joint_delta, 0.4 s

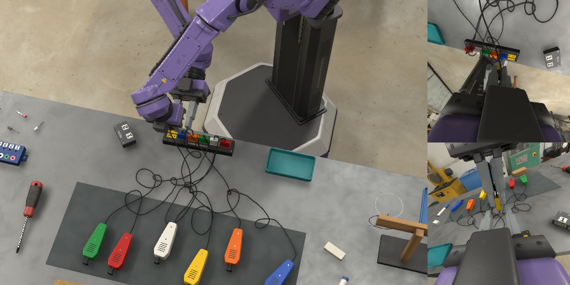R joints 82 -6 69 83 -25 52 -76, 507 274 117, 67 71 -20, 69 -70 -16, 30. L joints 132 1 -9 77 34 -87 59, 531 286 146, -30 -9 -95, 67 -72 -15, 9. Torso joints 770. Camera 908 1184 1755, -24 -43 -87, -86 51 -2

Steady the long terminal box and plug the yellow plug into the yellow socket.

R427616591618586550631481 L555480575616367661193491 T499
